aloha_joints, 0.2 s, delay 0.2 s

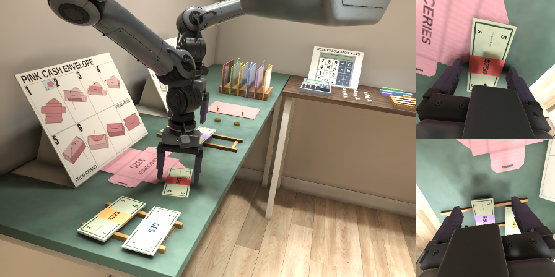R joints 67 33 -97 95 -72 -20 37, 428 -154 114, 0 0 -100, 92 39 0, 94. L joints 67 8 -123 96 -56 -26 124, 283 28 26, 0 0 -100, -80 -60 0, 86. Torso joints 626. Base. Camera -310 694 489, 56 -74 -37, -77 -63 9
[1.171, 0.136, -2.145, 1.674, -0.980, -0.456, 2.162, 0.91, 1.176, 0.568, -1.694, 1.651, -1.253, -0.357, 0.647, 1.00, 0.626, 0.000, 0.000, 0.000]

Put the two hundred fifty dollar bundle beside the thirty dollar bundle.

[1.149, 0.130, -2.154, 1.636, -0.959, -0.457, 2.135, 0.49, 1.176, 0.567, -1.694, 1.651, -1.252, -0.357, 0.646, 1.00, 0.626, 0.000, 0.000, 0.000]
